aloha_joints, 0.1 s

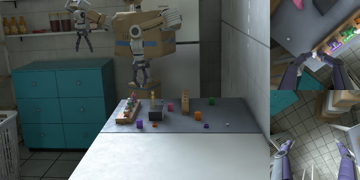R joints 133 42 -106 126 -82 32 82, 308 -269 307, 0 0 -100, 0 100 0, 126, tips 0 -74 146, 0 74 147. L joints 103 35 -113 104 -72 6 -33, 384 266 135, 0 0 -100, 98 -20 0, 10, tips 0 12 146, 0 -14 146. Torso joints 565. Base. Camera 1704 1316 581, -74 -61 -27, -62 78 -7
[1.793, 0.607, -1.980, 1.818, -1.253, 0.101, -0.583, 0.08, 0.000, 0.012, 0.146, 0.000, -0.014, 0.146, 2.313, 0.728, -1.844, 2.201, -1.438, 0.567, 1.439, 1.00, 0.000, -0.074, 0.146, 0.000, 0.074, 0.147, 0.565, 0.000, 0.000, 0.000]

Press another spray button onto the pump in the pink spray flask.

[1.764, 0.494, -1.957, 1.730, -1.248, 0.111, -0.551, 0.00, 0.000, 0.007, 0.144, 0.000, -0.005, 0.143, 2.313, 0.729, -1.843, 2.202, -1.437, 0.567, 1.439, 1.00, 0.000, -0.074, 0.146, 0.000, 0.074, 0.147, 0.565, 0.000, 0.000, 0.000]
